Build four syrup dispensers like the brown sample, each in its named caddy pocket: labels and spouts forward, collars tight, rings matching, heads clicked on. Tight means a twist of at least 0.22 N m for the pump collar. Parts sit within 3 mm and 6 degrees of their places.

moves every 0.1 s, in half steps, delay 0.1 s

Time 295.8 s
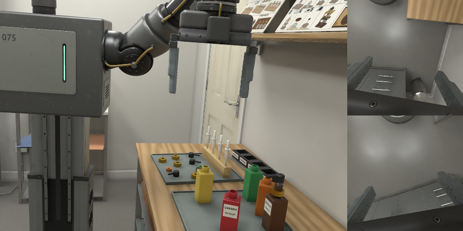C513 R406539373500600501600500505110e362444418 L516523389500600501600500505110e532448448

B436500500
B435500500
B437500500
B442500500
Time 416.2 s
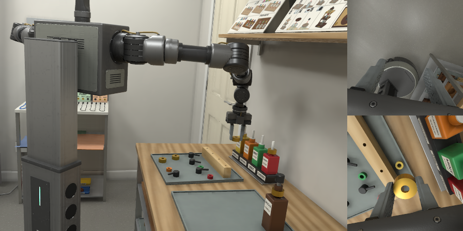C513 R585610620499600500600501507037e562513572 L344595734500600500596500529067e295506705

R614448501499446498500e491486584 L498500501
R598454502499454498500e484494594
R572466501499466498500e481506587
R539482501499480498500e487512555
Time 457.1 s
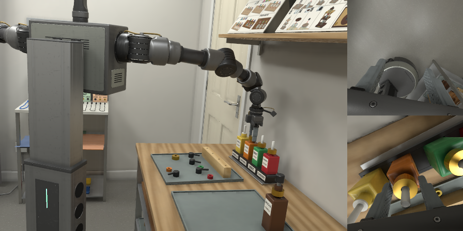C513 R608615642500600500515500401046e558521612 L316595720500600500588500547067e273507682

R500500500500376500500e497502499
R500500500500376500500
R499500498500376500500e501500497
R500498500500378500500e499502498
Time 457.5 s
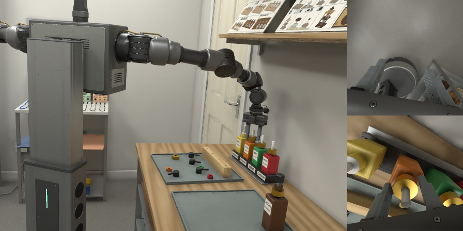C513 R608615642500600500580500439046e558521612 L316595720500600500588500547067e273507682

R500500500500386500460
R500500500500426500460e500502500
R500500500500472500460
R499500498
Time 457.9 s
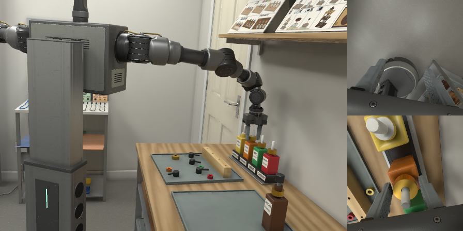C513 R608615642500600500598500521046e558521612 L316595720500600500588500547067e273507682

R499500498500500500490
R499500498501500502490
R500500500501500502490
hold
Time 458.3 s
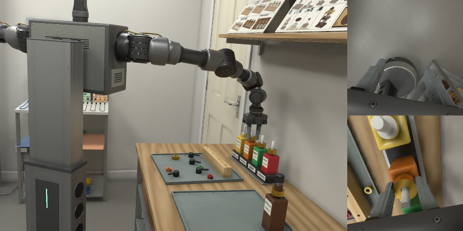C513 R608615642500600500597500523037e558522611 L316595720500600500588500547067e273507682

hold
hold
R500500500500500500500
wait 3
R500500500500550500500
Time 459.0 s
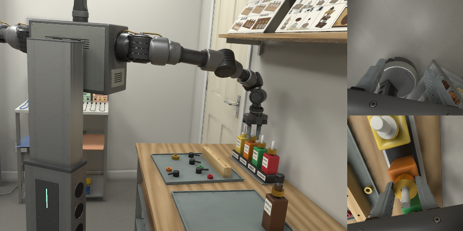C513 R608615642500600500597500523037e558522612 L316595720500600500588500547067e273507682

R500500500500598500500
R498500501500620500500
R498500501500622500500
R497500499501622502500
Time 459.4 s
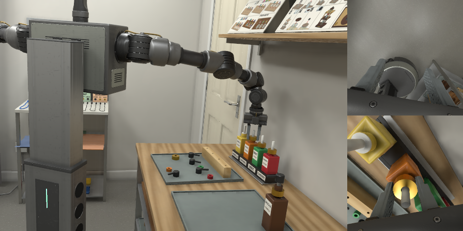C513 R608615642500600500595500468037e557524613 L316595720500600500588500547067e273507682

R497500499501624502500e491512511
R498500501500624500500e499504503
R498500501500624500500e501498497
R498500501502624499500
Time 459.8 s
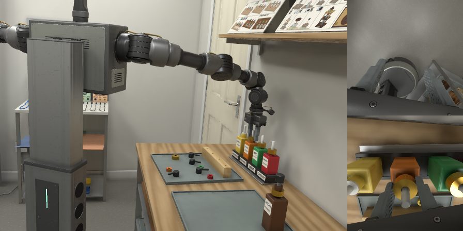C513 R608615642500600499536499407037e556527615 L316595720500600500588500547067e273507682

R498500501502624499500e501504497
R500500500501622502500e496500501
R500500500501622502500
R499500503500622500500e500500500
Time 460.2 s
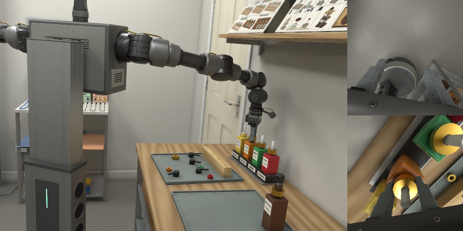C513 R608616642500600500450500413037e556527615 L316595720500600500588500547067e273507682

R498500501500624500500e502496493
R500500500502622499500e504498492
R500502500502622499500e501502496
R500502500502622499500e502504499
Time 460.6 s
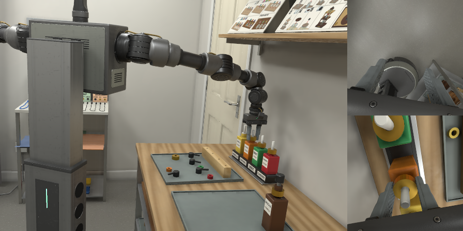C513 R608616642500600500401500483037e556527615 L316595720500600500588500547067e273507682

R501500502500622500500e500498500
R501500502500622500500e500500500
R501500502500624500500e498500501
R500500500502624499500e502504499
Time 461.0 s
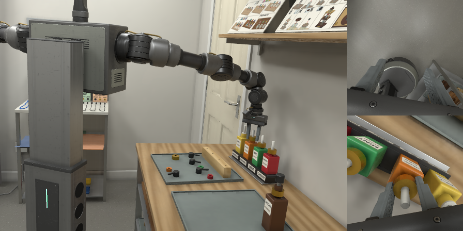C513 R608616642500600500424500565037e556527615 L316595720500600500588500547067e273507682

R500500500502614499510e499504498
R500500500500574500500e501498502
R500500500500530500500
hold
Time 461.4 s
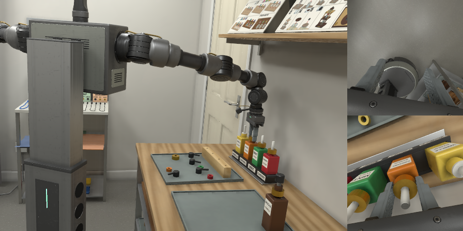C513 R608616642500600500489500599044e555528616 L316595720500600500588500547067e273507682

R501500497500492500500
R502500499500450500500
R500500500500406500500
R500500500500382500500
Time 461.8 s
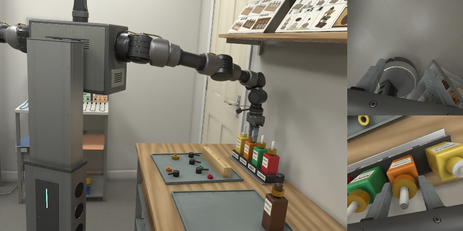C513 R608616642500600500478500598047e556527615 L316595720500600500588500547067e273507682

R500500500501378502500
R500500500500376500500
R498498501500378500500
R499500498500378500500
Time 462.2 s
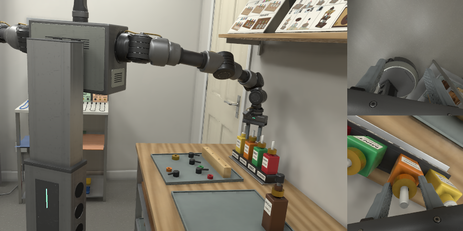C513 R608616643500600500411500547047e557524613 L316595720500600500588500547067e273507682

R499500498500378500500e503494497
R500500500500376500500
R500500500500378500500e501500502
R500498500500378500500e501502502
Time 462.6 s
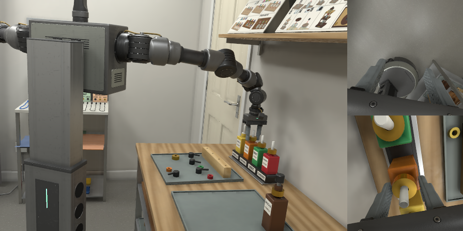C513 R608616642500600500408500462047e558522611 L316595720500600500588500547067e273507682

R501500497500376500500
R500500500500378500500e499502503
R500500500500376500500
R500500500500376500500e499502503
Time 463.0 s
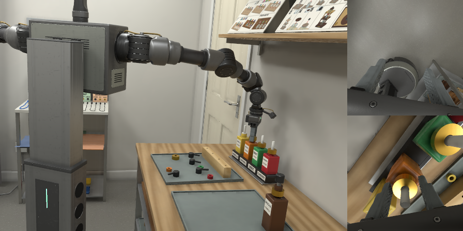C513 R608616642500600500471500404047e558522612 L316595720500600500588500547067e273507682

R500500500500378500500e498502501
R500500500500380500500e498502501
R500500500500376500500e497500499
R500500500500376500500e497500497
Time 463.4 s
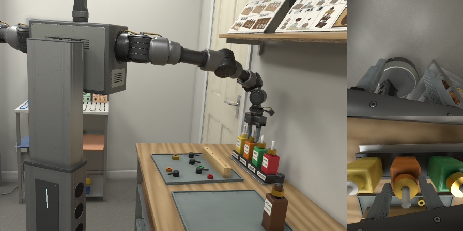C513 R608616642500600500555500417047e558522612 L316595720500600500588500547067e273507682

R500500500500376500500e500502500
R500498500500378500500e499502498
R500498500500386500460
R500500500500426500460e500502500
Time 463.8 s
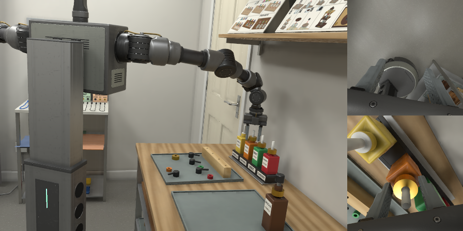C513 R608616642500600500600500490047e558522612 L316595720500600500588500547067e273507682

R500500500500470500460
R499500498500496500463
hold
R500500500
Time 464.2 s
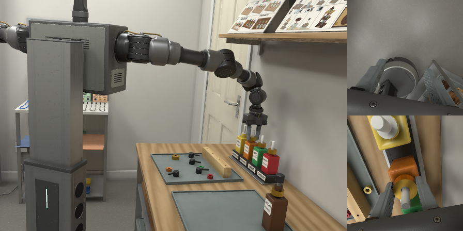C513 R608616642500600500597500524037e558522612 L316595720500600500588500547067e273507682

hold
hold
R500500500500548500504
R500500500500598500500
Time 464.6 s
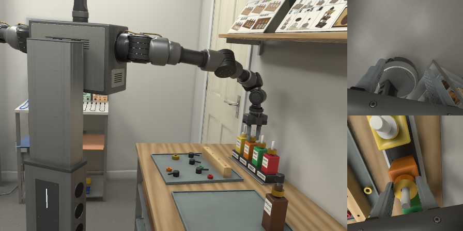C513 R608616642500600500598500520037e558522612 L316595720500600500588500547067e273507682

R500500500500622500500
R500500500500622500500
R497500499500622500500
R497502499500622500500e494512508
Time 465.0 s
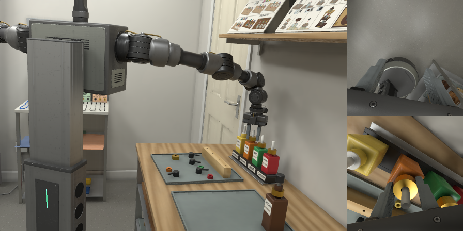C513 R608616642500600500579500439037e556526614 L316595720500600500588500547067e273507682

R497502499500622500500e499504503
R498502501501622502500e497500503
R498502501501622502500e498500501
R498502501500624500500
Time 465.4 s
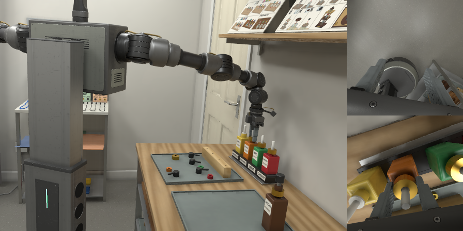C513 R608616642500600500503500400037e556527615 L316595720500600500588500547067e273507682

R500502500500622500500e497504499
R500502500500622500500e500502500
R500502500500624500500e499500498
R498502501500624500500e501500497
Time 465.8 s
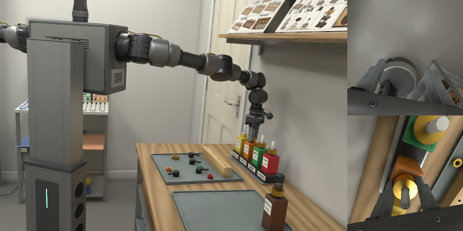C513 R608616642500600500425500434037e556528615 L316595720500600500588500547067e273507682

R499502503500622500500e500500500
R501502502500622500500e500500500
R501502502500622500500e497502503
R500502500500624500500e498502501
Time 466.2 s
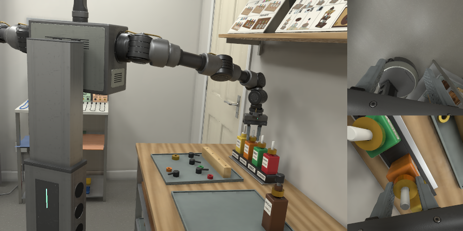C513 R608616642500600500401500516037e556527615 L316595720500600500588500547067e273507682

R500502500500624500500e498502501
R500502500500624500500e498500501
R500502500500624500500e500498500
R500502500502616499510
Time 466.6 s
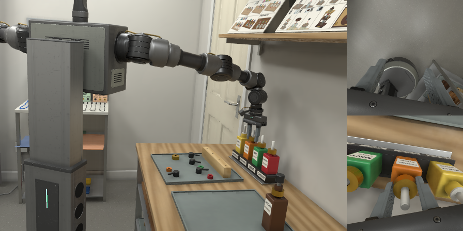C513 R608616642500600499450501587037e556528616 L316595720500600500588500547067e273507682

R500502500502574499509
hold
hold
R500498500500492500500
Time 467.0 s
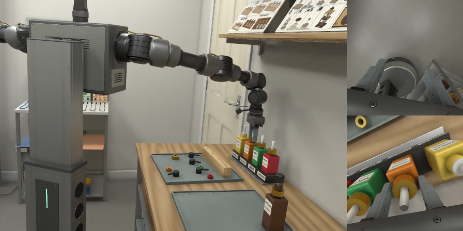C513 R608616642501600500491500600046e555528615 L316595720500600500588500547067e273507682

R500498500500452500500e504492492
R500498500500406500500
R500500500500382500500
R500500500500380500500e510478486
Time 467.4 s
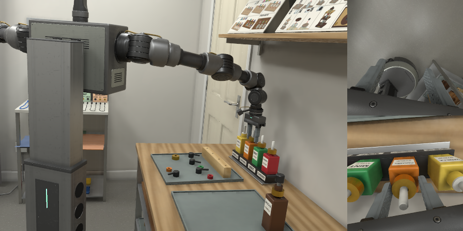C513 R608616642501600500459500591046e556527614 L316595720500600500588500547067e273507682

R500500500500378500500
R499500498498380501500
R499500498500380500500
R500500500500378500500e502496499
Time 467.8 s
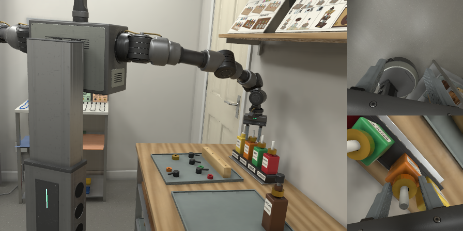C513 R608616642500600500401500516046e558523612 L316595720500600500588500547067e273507682

R500498500500378500500
R500500500500378500500e499502503
R500500500500380500500e499504503
R500500500500378500500
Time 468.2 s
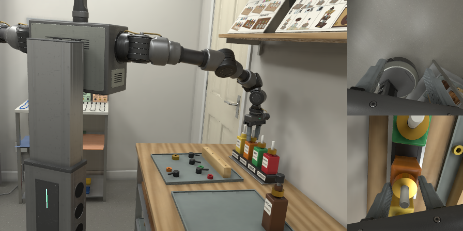C513 R608616642500600500424500435046e558522612 L316595720500600500588500547067e273507682

R500500500500378500500e498500501
R500498500500380500500e496506501
R500500500500378500500
R500500500500376500500e500500500
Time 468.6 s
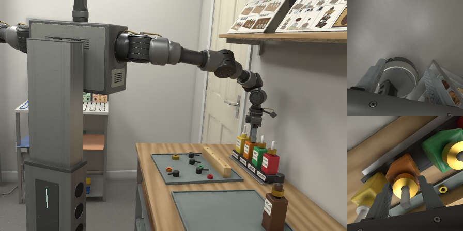C513 R608616642500600500501500400046e558522612 L316595720500600500588500547067e273507682

R500500500500378500500
R499500498500380500500e499502498
R500498500500378500500
R500500500500378500500e497504499
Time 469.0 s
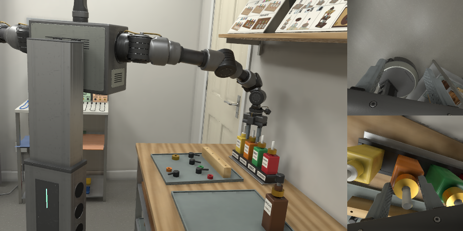C513 R608616642500600500578500437046e558522612 L316595720500600500588500547067e273507682

R500500500500378500500
R499500498500380500500e501504497
R500500500500378500500
R499500498500388500494
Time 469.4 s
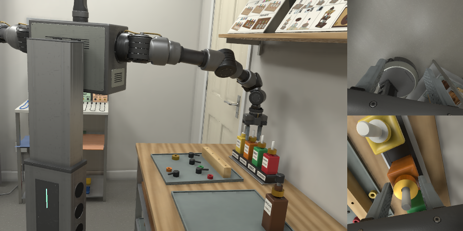C513 R608616642500600500598500519046e558522612 L316595720500600500588500547067e273507682

R500498500501426502500
R500500500500470500500
R500500500500494500494
hold
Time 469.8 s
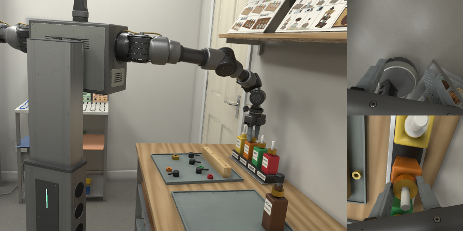C513 R608616642500600500580500560037e558520612 L316595720500600500588500547067e273506682

R500500500500502500494
hold
hold
R500500500500508500500
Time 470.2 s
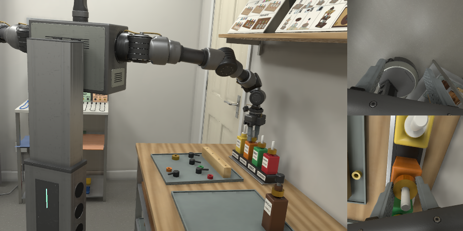C513 R608616642500600500580500559037e558520611 L316595720500600500588500547067e273506682

R500500500500550500500
R500500500500594500500
R500500500500616500500
R500500500500620500500
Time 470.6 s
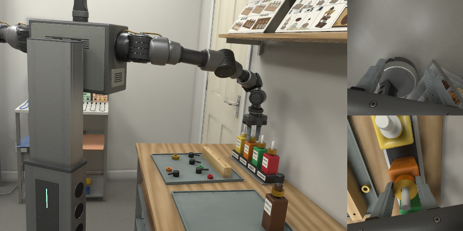C513 R608616642500600500598500519037e558522612 L316595720500600500588500547067e273506682

R499500498500622500504
R499500498500622500500
R497500499500624500500
R497500499500622500500e493514511
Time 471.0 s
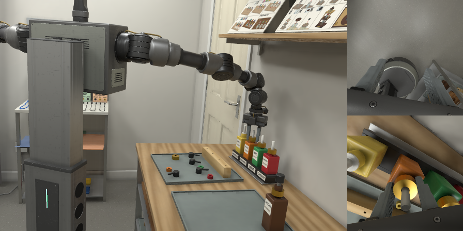C513 R608616642500600500577500437037e556526614 L316595720500600500588500547067e273506682

R498500501501622502500e494506508
R498500501501622502500e500500506
R498500501500622500500e500500500
R498500501500622500500e499500498
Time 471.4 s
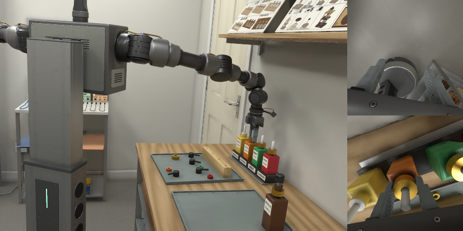C513 R608617642500600500500500400037e555528616 L316595720500600500588500547067e273507682

R498500501500622500500e502498499
R498500501500622500500
R498500501502624499500e502504499
R500500500503624501500e502498493
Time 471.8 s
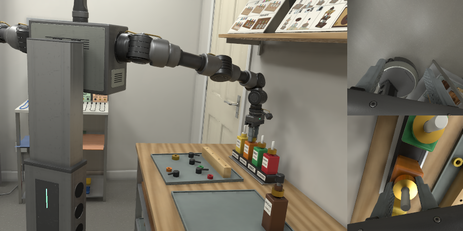C513 R608617642500600499423500436037e555528616 L316595720500600500588500547067e273507682

R500500500503622501500e502498495
R500500500502624499500e503502497
R501500502500624500500e498500501
R500500500501622502500e498498501
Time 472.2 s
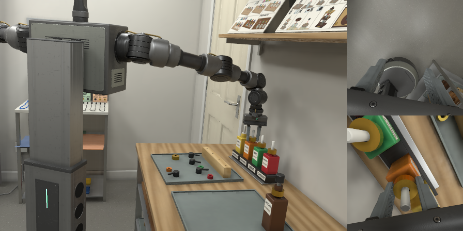C513 R608617642501600500402501519037e555528616 L316595720500600500588500547067e273507682

R500500500500622500500e499498498
R498500501500616500500e500500500
R500500500502576499500
R500500500500532500504
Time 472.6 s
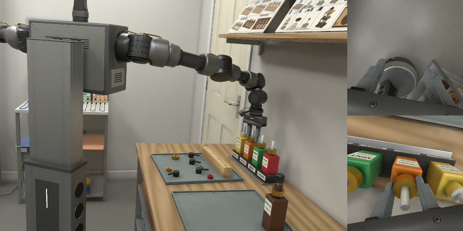C513 R608617642500600500446500584037e555528616 L316595720500600500588500547067e273507682

hold
R498500501500502500500
hold
hold
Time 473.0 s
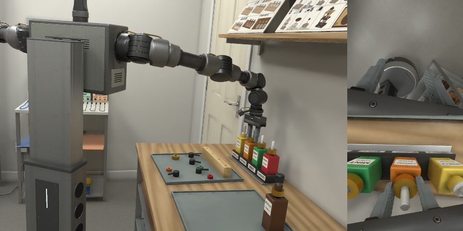C513 R608617642500600500451500587038e555528616 L316595720500600500588500547067e273507682

hold
hold
R500500500500546500500e498502505
R500500500500584500500e498502505
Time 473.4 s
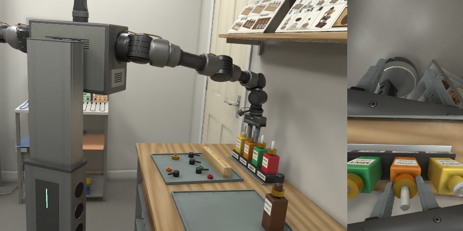C513 R608617642500600500454500589038e556528615 L316595720500600500588500547067e273507682

R500500500500568500500
R500500500500528500492
hold
hold
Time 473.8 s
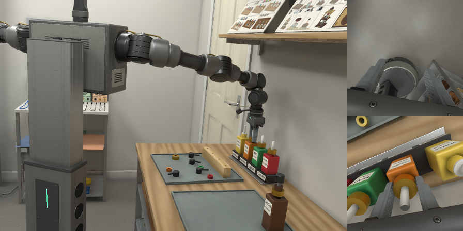C513 R608617642500600500490500599037e555529616 L316595720500600500588500547067e273507682

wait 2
R498500501500518500500
R498500501500530500500
R500500500500524500500
R500500500500512500500
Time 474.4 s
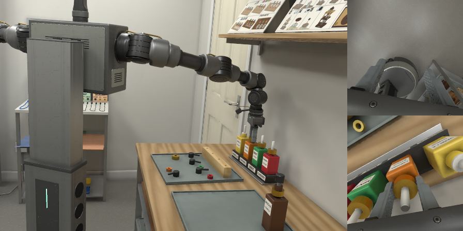C513 R608617642500600500502500600038e555529617 L316595720500600500588500547067e273507682

hold
hold
R500500500500500500511
hold
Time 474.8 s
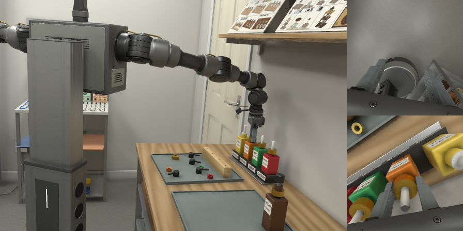C513 R608617642500600500504500600038e554529617 L316595720500600500588500547067e273507682

hold
R500500500500502500500
R500500500
hold
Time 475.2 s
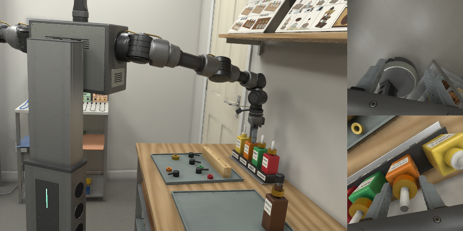C513 R608617642500600500505500600049e554529618 L316595720500600500588500547067e273507682

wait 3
R502500499
Re501498496
hold
hold
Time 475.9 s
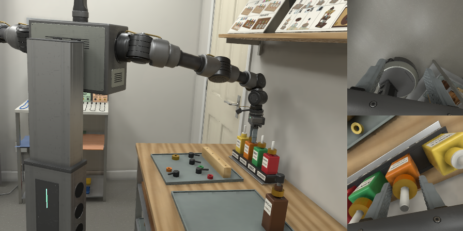C513 R608617642500600500504500600049e554529618 L316595720500600500588500547067e273507682

hold
R494468500500492500500
R483442500500480500508
R461450499500456500500
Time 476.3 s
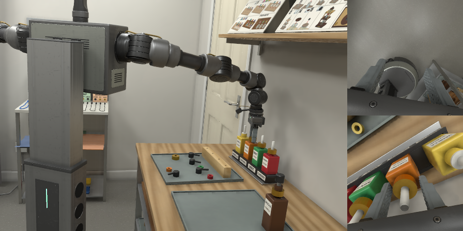C513 R607615642500600499503501600049e556527615 L316595720500600500588500547067e273507682

R438482498500432500500e528468414
R422504501501414502500
R412520503501402502500
R406528505501394502500
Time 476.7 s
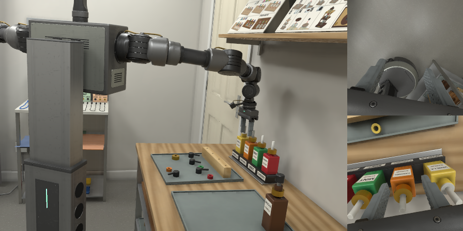C513 R597609642501600500460501592057e562520597 L316595719500600500588500547067e273507682

R404530504501394502500
R405528501501394502500
R405528501498394501500
R406528503498394501500
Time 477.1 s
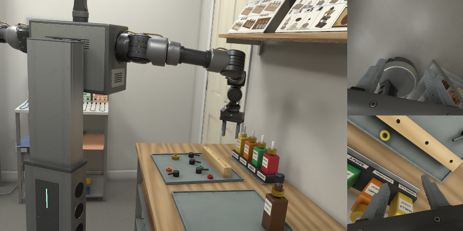C513 R579614643501600500412500547057e563520590 L316595720500600500588500547067e273507682

R404530504501394502500
R406530503501394502500
R405528501501394502500
R406528503501396502500e495510529
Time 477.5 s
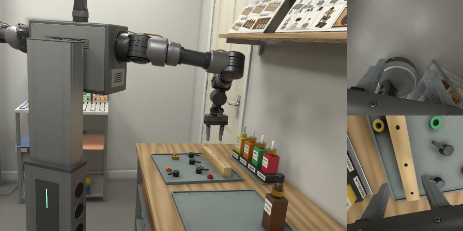C513 R557621644501600500407501463057e562523590 L316595720500600500588500547067e273507682

R406528503498394501500e494510538
R406528503500394500500e490516546
R405528501500394500500
R406528503500394500500
